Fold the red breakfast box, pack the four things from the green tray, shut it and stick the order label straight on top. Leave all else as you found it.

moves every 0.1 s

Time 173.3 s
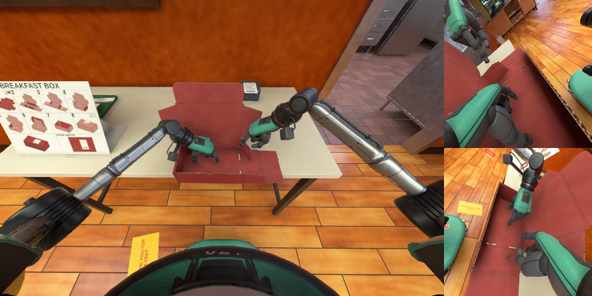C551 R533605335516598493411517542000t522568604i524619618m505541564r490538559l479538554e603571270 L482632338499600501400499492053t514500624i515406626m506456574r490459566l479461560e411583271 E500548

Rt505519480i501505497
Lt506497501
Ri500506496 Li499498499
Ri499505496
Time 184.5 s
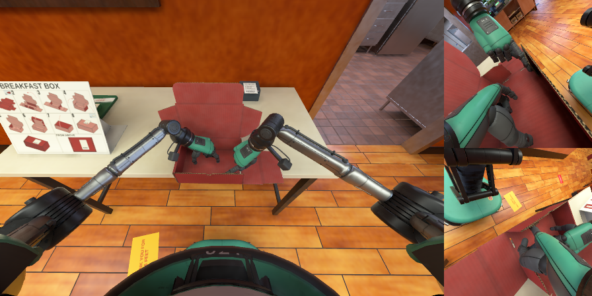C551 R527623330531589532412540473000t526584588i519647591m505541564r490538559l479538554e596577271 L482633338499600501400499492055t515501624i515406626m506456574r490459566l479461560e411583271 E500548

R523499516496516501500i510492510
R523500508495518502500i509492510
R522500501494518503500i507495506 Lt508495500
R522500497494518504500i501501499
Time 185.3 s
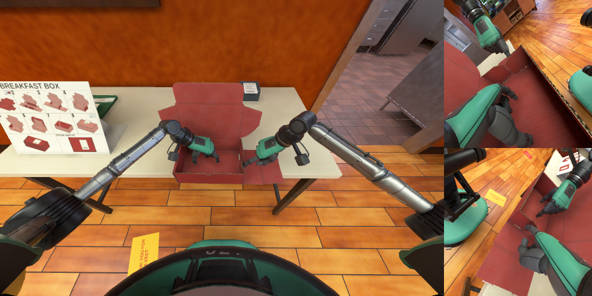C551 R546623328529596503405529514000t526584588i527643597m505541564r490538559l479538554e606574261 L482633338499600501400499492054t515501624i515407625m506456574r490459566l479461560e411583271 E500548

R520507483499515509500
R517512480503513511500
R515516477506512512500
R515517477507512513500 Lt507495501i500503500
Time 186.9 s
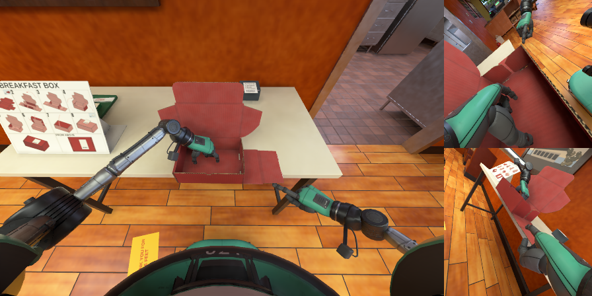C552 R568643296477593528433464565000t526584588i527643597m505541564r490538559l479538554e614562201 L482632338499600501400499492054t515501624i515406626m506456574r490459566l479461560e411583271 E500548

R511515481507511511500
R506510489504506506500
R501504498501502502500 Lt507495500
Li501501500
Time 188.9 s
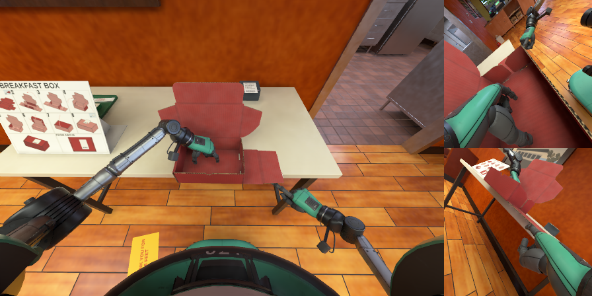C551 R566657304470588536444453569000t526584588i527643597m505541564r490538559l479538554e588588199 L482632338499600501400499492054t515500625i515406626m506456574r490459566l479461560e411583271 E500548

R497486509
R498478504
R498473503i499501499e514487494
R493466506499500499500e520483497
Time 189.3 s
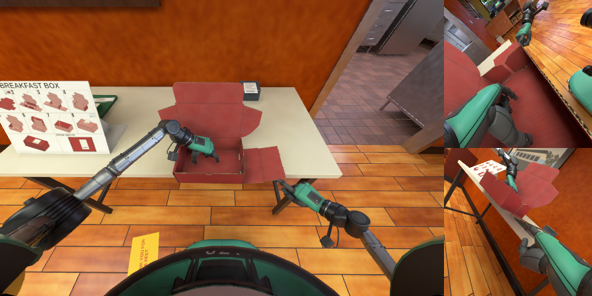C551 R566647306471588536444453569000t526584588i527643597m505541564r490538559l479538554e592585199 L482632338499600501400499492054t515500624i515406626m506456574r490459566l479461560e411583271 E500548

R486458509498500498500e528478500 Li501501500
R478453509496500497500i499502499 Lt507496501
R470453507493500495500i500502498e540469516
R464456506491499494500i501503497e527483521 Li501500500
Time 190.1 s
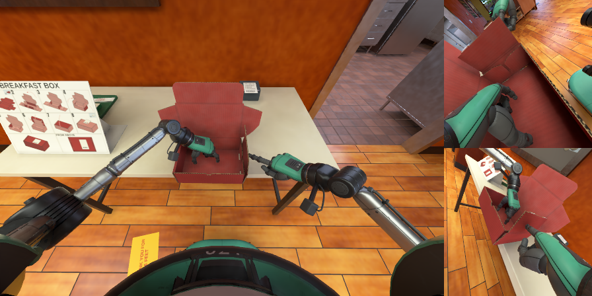C551 R541615312487598514435481574000t526584588i529645596m505541564r490538559l479538554e607579215 L482632338499600501400499492054t515501624i515406625m506456574r490459566l479461560e411583271 E500548

R467488514487495488500i503504495e488522566
R473494516487494487500i500504495e483518567
R479500517487493486500i498504495 Li500501501
R498499513491493491500i497503495 Lt506496501
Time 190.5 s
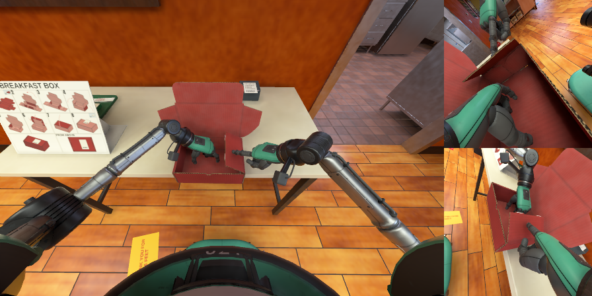C551 R531613317505600496428506569000t526584588i528648591m505541564r490538559l479538554e601587241 L482632338499600501400499492054t515501624i515406625m506456574r490459566l479461560e411583271 E500548

R525492507498495499500i496503495
R546492502504495506500i496500500
R552499500507494509500i497493510e528476458
R551510503508493511500i501491512e517482457
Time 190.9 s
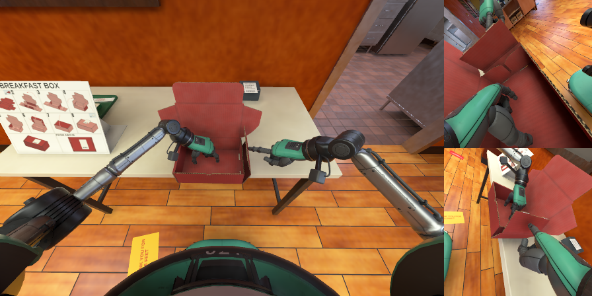C551 R549611318496600503423496563000t526584588i523647593m505541564r490538559l479538554e609580234 L482632338499600501400499492054t515501624i515406625m506456574r490459566l479461560e410583271 E500548

R549520506508492512500i505490512e506491463
R544523508509492513500i506492509
R536520509510493513500i502499501
R524512509510495514500i499503497
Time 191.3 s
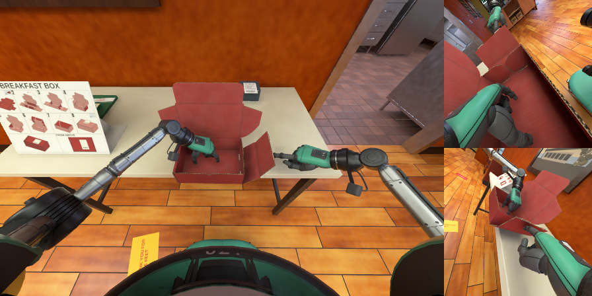C551 R565620321477596515419472552000t526584588i528639602m505541564r490538559l479538554e609579222 L482633338499600501400499492054t515501624i515406625m506456574r490459566l479461560e411583271 E500548

R510504510510497515500i498505495
R500500511510498515500 Li501500500
R497498511509498516500i500501498
R497498511509497516500i500501498
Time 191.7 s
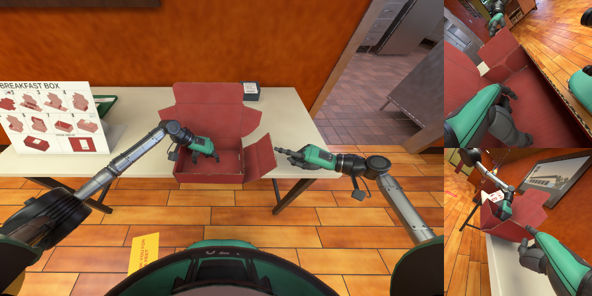C551 R566619325455585526427447544000t526584588i527643598m505541564r490538559l479538554e602586222 L482633338499600501400499492054t515501624i515406625m506456574r490459566l479461560e411583271 E500548

R497498511509498516500i500503497
R497499511509498516500
R497499511509498516500
R497499509508498513500i500499501
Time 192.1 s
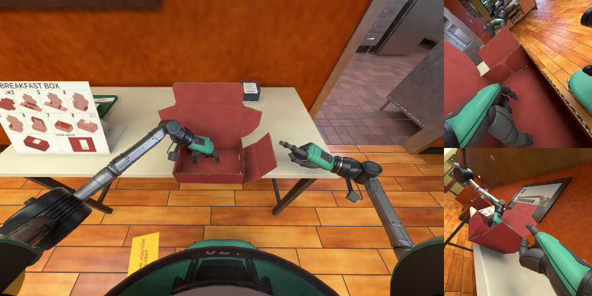C551 R564618329436568536441427533000t526584588i527646594m505541564r490538559l479538554e594593227 L482633338499600501400499492054t515501624i515406625m506456574r490459566l479461560e411583271 E500548

hold
Li500500501
Ri500499501
hold
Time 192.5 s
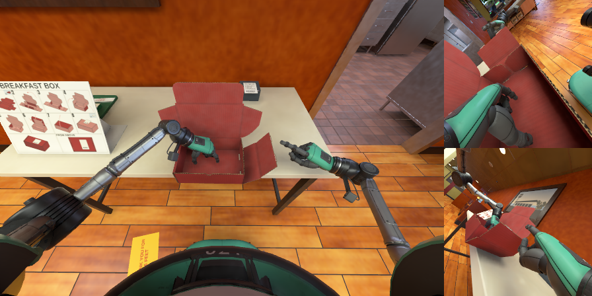C551 R563618329434565537443424531000t526584588i527643597m505541564r490538559l479538554e592594229 L482632338499600501400499492054t515500624i515406626m506456574r490459566l479461560e411583271 E500548

Lt506497501
hold
R501501502
Li500499499
hold
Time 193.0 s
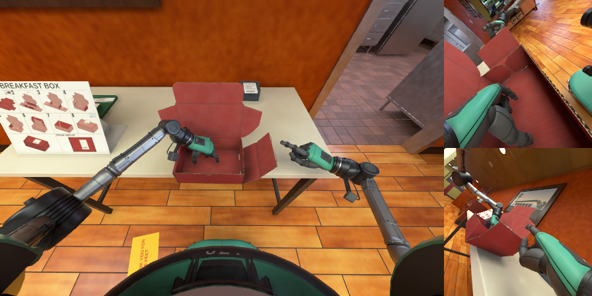C551 R564618329434565537443424531000t526584588i527643597m505541564r490538559l479538554e592594229 L482632338499600501400499492054t515500625i515406626m506456574r490459566l479461560e411583271 E500548

hold
hold
Rt496485517i494484515m501503510r500502506l500501505
Rt489440536i489454527 Lt506497500
Rt488419534i490458525r500501505
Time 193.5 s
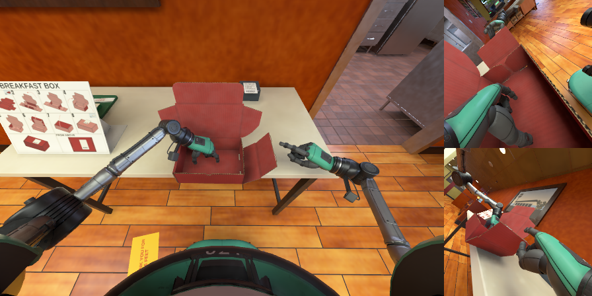C551 R564618329434565537443424531001t523569605i521627612m506542571r491539563l479538558e592594229 L482633338499600501400499492054t515500625i515406625m506456574r490459566l479461560e411583271 E500548

Rt492434521i494474513m500501503
Rt497451502i498495503r500501501
Rt500475498i500501501
Ri500504499
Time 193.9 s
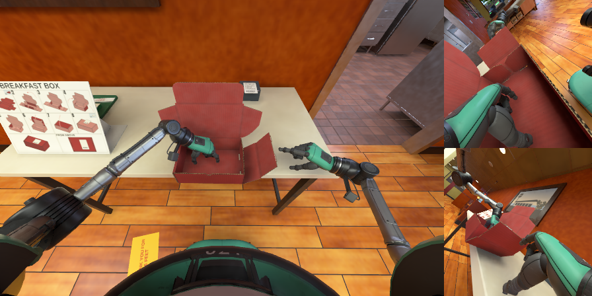C551 R564618329434565537443424531064t515494625i515603624m506543574r491540565l479539559e592594229 L482633338499600501400499492054t515501624i515406625m506456574r490459566l479461560e411583271 E500548

Rt500494498r499500501
Lt506497501
hold
Rt500499500
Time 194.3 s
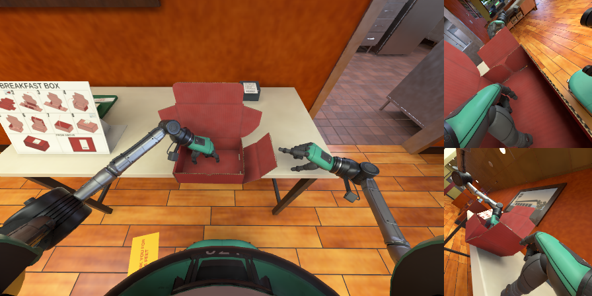C551 R564618329434565537443424531070t515488623i515603625m506543574r490540566l479539560e592594229 L482633338499600501400499492054t515501624i515406625m506456574r490459566l479461560e411583271 E500548

Rt500502501i500499500
R496501502t500512502i500494501
R492501502500499500500t500517501i500489500 Li501500500
R489500502i500492499 Lt506497501
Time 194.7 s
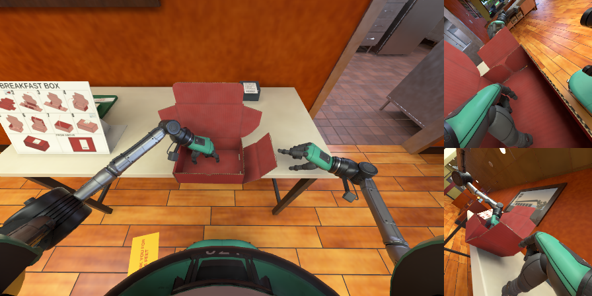C551 R562618330434565536442424531056t515498625i515595627m506543574r490540566l479539560e591594229 L482633338499600501400499492054t515501624i515406625m506456574r490459566l479461560e411583271 E500548

R488500503500499500500t500510500
R487500503499499500500t500511500i500494499
R487500503499498500500t500508500i500489500
R486499503500498500500i500494500 Lt506497501
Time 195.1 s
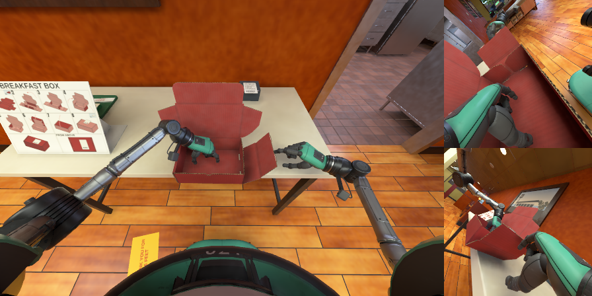C551 R557618330433566535442424530038t515511624i515585625m506543574r490540566l479539560e590595230 L482633338499600501400499492054t515501624i515406625m506456574r490459566l479461560e411583271 E500548

R484498503501498501500t500503500i500494500
R481495503501497502500t500499500i500499500
R477493503501496502500t500508499i500490499m500500499r500501499l500501499
R473492504501495503500t500501500i500498500m500501500r500501500l500501500
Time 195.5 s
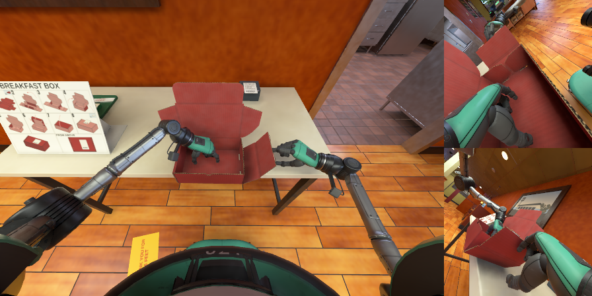C551 R550616331430564533442423527033t515514624i515579625m506543574r490540566l479539559e588596231 L482633338499600501400499492054t515501624i515406625m506456574r490459566l479461560e411583271 E500548

R472493504501494503500t500508499i500492499m500500499e495502511
R470494505501492504500t500499501i500503501m500500501r500500501l500500501e495502514
R468495505501491504500t500499500i500504500 Li500500501
R468498506501491503500i500506501
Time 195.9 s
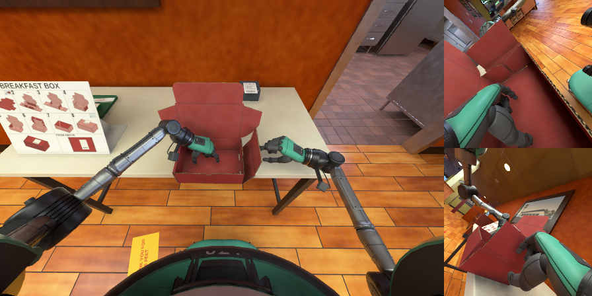C551 R537613332423559526444419519028t515517624i515576625m506543574r490540566l478539560e585597237 L482632338499600501400499492054t515501624i515406625m506456574r490459566l479461560e411583271 E500548

R470502506501491502500i500504500
R471505506500492501500t500499500
R472507507500493500500
R477507506499494496500 Li500499499
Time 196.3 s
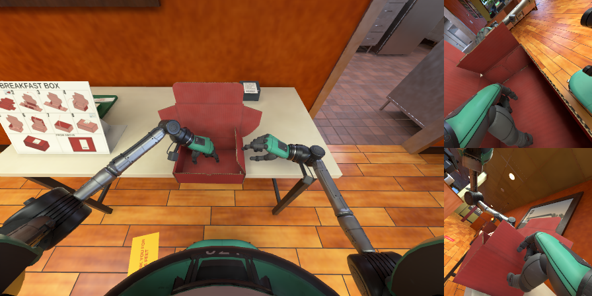C551 R525614334420557517444418512032t515515624i515580625m506544575r490540566l478539560e580598245 L482632338499600501400499492054t515501624i515406626m506456574r490459566l479461560e411583271 E500548

R482505505498495491500
R487504504498497486500
R490504502498497482500i499500501 Lt505498501
R492504501497497480500
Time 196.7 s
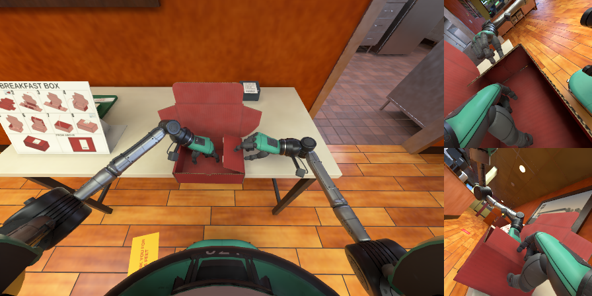C551 R519616335430571511430429510032t515515624i515580625m506544575r490540566l478539560e582596250 L482632338499600501400499492054t515501624i515406625m506456574r490459566l479461560e411583271 E500548

R493504502497497480500
R493505502497498480500i500499500
R492505502498499480500
R493505502498499480500i501499500
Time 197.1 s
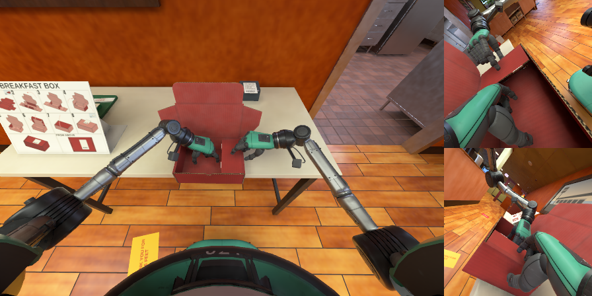C551 R518618335452588505413452509031t515515624i514579626m506544575r490540566l478539560e587593255 L482632338499600501400499492054t515501625i515406625m506456574r490459566l479461560e411583271 E500548

R494505502498499480500
R495505502498500480500i501499500
R495505502498501480500
R495506502498501479500
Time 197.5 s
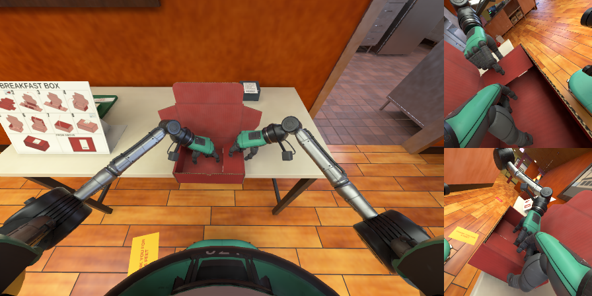C551 R517620335479598503403479510031t515515624i515578626m506544575r490540566l478539560e588589262 L482632338499600501400499492054t515501625i515406625m506456574r490459566l479461560e411583271 E500548

R495507502498500479500
R496505502498500485500 Lt506498500
R498503502499500493500
R499502501 Li501499500
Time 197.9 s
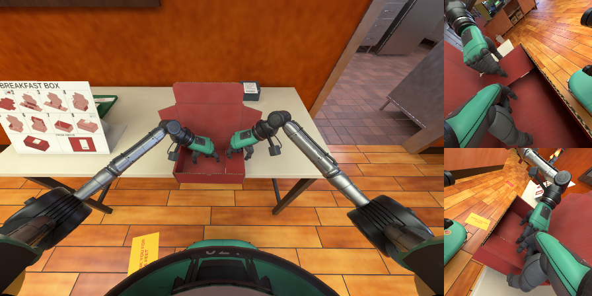C551 R516621335500600500401499510031t515515624i515578626m506544575r490540566l478539560e586586268 L482632338499600501400499492054t515501624i515406625m506456574r490459566l479461560e411583271 E500548

hold
hold
R499503501499500496500t500506500
R499504501498500489500t500511500
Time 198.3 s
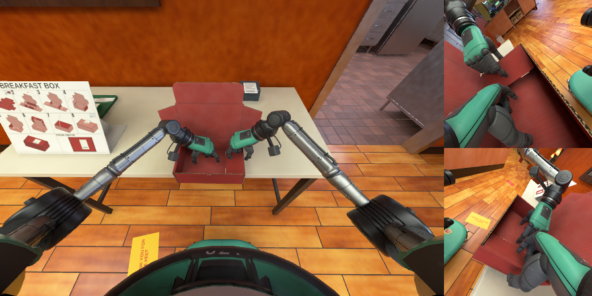C551 R516621335502600500401502510030t515516624i515578626m506544575r490540566l478539560e586586268 L482633338499600501400499492054t515501624i515406625m506456574r490459566l479461560e411583271 E500548

R499504501498500485500t500507499i500492499m500500499r500500499l501500499
R500504502498500484500m500500498r500500498l501500498
R500504502498500484500t501503499i501490499m500500497
R501503502498500483500r500500498l500500498 Li500499501
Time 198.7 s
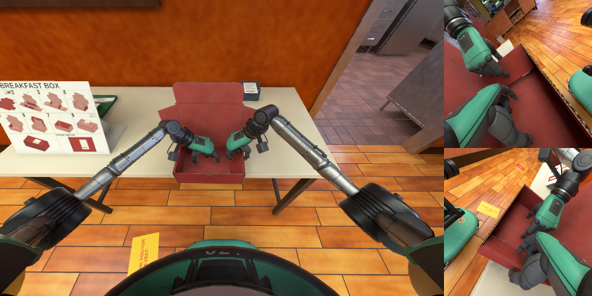C551 R517623335523597497403523510021t515523623i515574625m506543573r490540564l479539558e582584275 L482632338499600501400499492054t515500624i515405625m506456574r490459566l479461560e411583271 E500548

R501503501498500483500i501493499m500500498
R501503501499500484500t500503500i500493499
R501503501499500488500i501493499
Ri501493499 Li500499499
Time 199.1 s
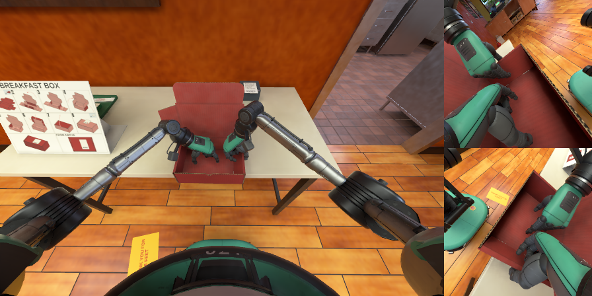C551 R518623335544590496411544509016t516526623i515571625m506543571r490540563l478539557e577581280 L482632338499600501400500492054t515500624i515406626m506456574r490459566l479461560e411583271 E500548

Rt500502500i501493499
Rt500502500
hold
R501501501
R502501501500500501500
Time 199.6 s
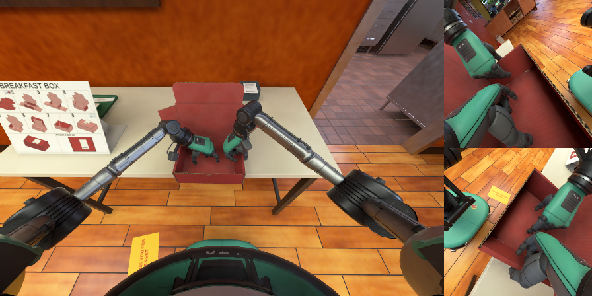C551 R518623335545589495411545509015t516527623i515571625m506543571r490540563l478539557e577581281 L482632338499600501400499492054t515500624i515405625m506456574r490459566l479461560e411583271 E500548

R503501500500500502500
R504501500500499503500i501492499
R505501500500499504500
R505502500500499505500i501492499
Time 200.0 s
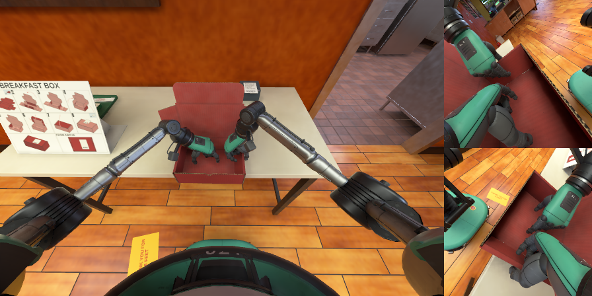C551 R519623335541591496409541509014t516528623i515572625m506543571r490540563l478539557e579581279 L482632338499600501400499492054t515500624i515405625m506456574r490459566l479461560e411583271 E500548

R505502500500499506500r500501499 Li500500499
R505502500500498506500 Lt506499501
R505502499500498506500
R505502499500498506500 Li500501500
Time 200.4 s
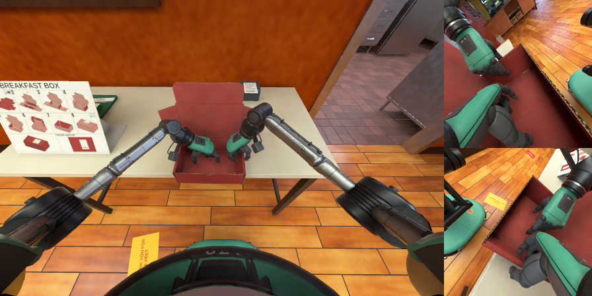C551 R520623334533594498406533508015t516528623i515573625m506544570r490541562l478539557e582582276 L482633338499600501400499492055t515501624i515405624m506456574r490459566l479461560e411583271 E500548

R505502499500499504500 Li500501501
Lt505499501
R504503500499500501500
Li499501501
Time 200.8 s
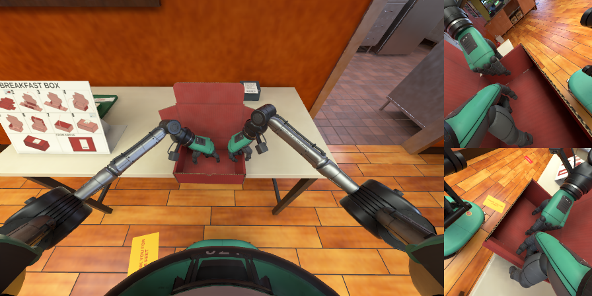C551 R520623334530596499405530507015t516528623i515573625m506544570r490541562l478539557e583583275 L482632338499600501400499492054t515500625i515405625m506456574r490459566l479461560e411583271 E500548

hold
Lt505500500
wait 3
Lt505500500
Li500500499
hold
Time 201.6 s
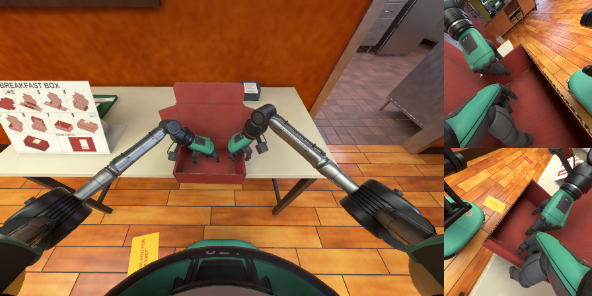C551 R520623334529596498405529507015t516528623i515572625m506544570r490541562l478539557e583583275 L482632338499600501400499492054t515500624i515406626m506456574r490459566l479461560e411583271 E500548

Lt505500500
hold
hold
Li500501500
hold
Lt505500501
hold
Li500502501
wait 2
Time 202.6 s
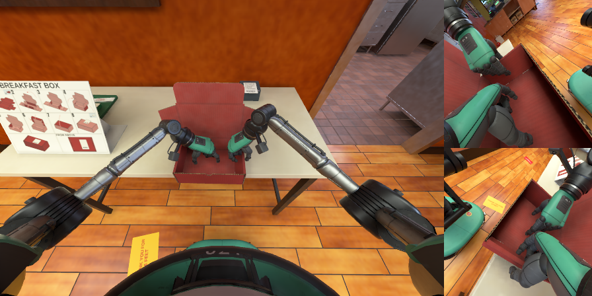C551 R520623334529596498405529507015t516528623i515572625m506544570r490541562l478539557e583583275 L482632338499600501400499492054t515501625i515406625m506456574r490459566l479461560e411583271 E500548

hold
hold
hold
hold
hold
hold
hold
Lt505501500
hold
hold
hold
Li499501500
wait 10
Li500501500
hold
hold
Li500501500
hold
hold
hold
Lt505500501i500500501
hold
hold
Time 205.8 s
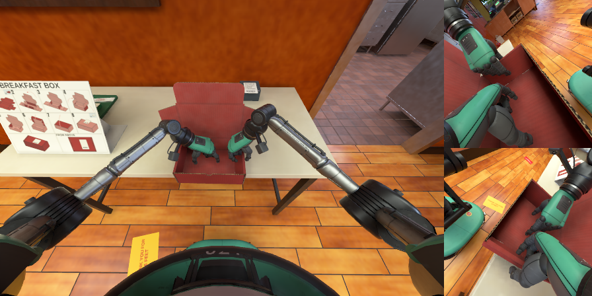C551 R520623334529596498405529507015t516528623i515572625m506544570r490541562l478539557e583583275 L482632338499600501400499492054t515500625i515406626m506456574r490459566l479461560e411583271 E500548

hold
Li500500499
Lt505501500
hold
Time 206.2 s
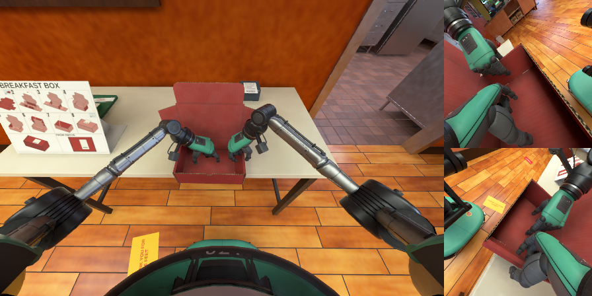C551 R520623334529596498405529507015t516528623i515572625m506544570r490541562l478539557e583583275 L482632338499600501400499492054t515500625i515406625m506456574r490459566l479461560e411583271 E500548

hold
hold
Lt505501499
hold
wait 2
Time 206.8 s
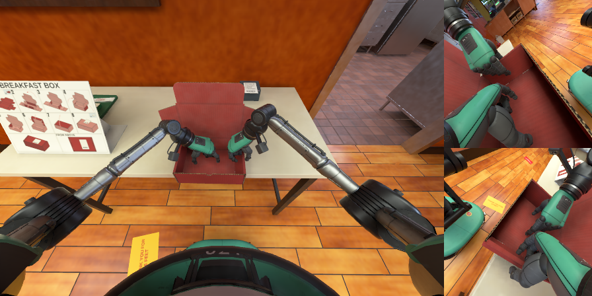C551 R520624334529596498405529507015t516528623i515572625m506544570r490541562l478539557e583583275 L482633338499600501400499492055t515501624i515405625m506456574r490459566l479461560e411583271 E500548

hold
Lt504501501
hold
Li500502501
hold
hold
hold
hold
hold
Li500501500
hold
hold
hold
Li500501500
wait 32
R502500501499500498500
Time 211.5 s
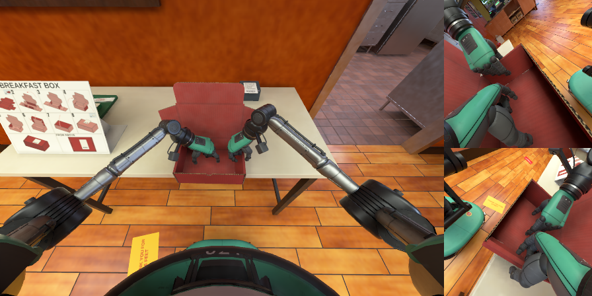C551 R520623334530595498405530507015t516528623i515572625m506544570r490541562l478539557e583583275 L482632338499600501400499492054t515501624i515406625m506456574r490459566l479461560e411583271 E500548

R501498501499500495500t500498500i501494499m500499501r500500501
R499496501500500494500t499495501i500497500m500499503r500500502l500500502
R498495501500500495500t499494501i500499500 Lt505500501
R498496501500500497500r500500502
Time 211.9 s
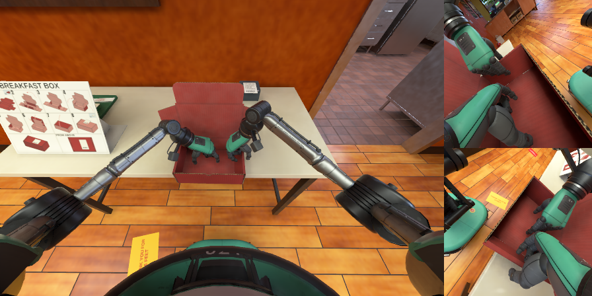C551 R519622334537593498407537506020t515524624i515575626m506543573r490541564l478539559e581581278 L482632338499600501400499492055t515501625i515407625m506456574r490459566l479461560e411583271 E500548

Rt500497500i500497499m500500502
Rr500499501
Ri500494499r500499501
Rt500503500i500498500 Li500499500
